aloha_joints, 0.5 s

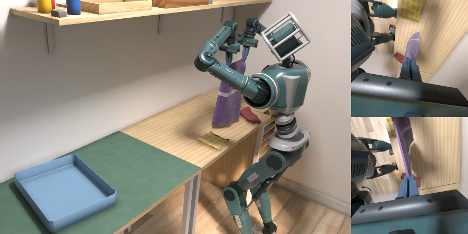R joints 117 38 -71 107 -54 105 -12, 335 -105 1219, 0 18 -98, 100 5 1, 3. L joints 118 34 -70 106 126 -104 -2, 326 83 1222, 0 -18 -98, 100 5 -1, 4. Torso joints 387. Base. Camera -640 1728 1723, 57 -71 -41, -76 -65 6
[2.059, 0.591, -1.229, 1.857, 2.202, -1.817, -0.039, 0.03, 2.044, 0.655, -1.235, 1.860, -0.947, 1.836, -0.206, 0.03, 0.387, 0.000, 0.000, 0.000]

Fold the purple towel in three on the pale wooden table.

[2.060, 0.590, -1.231, 1.856, 2.202, -1.821, -0.039, 0.00, 2.042, 0.657, -1.234, 1.861, -0.947, 1.835, -0.208, 0.00, 0.387, 0.000, 0.000, 0.000]
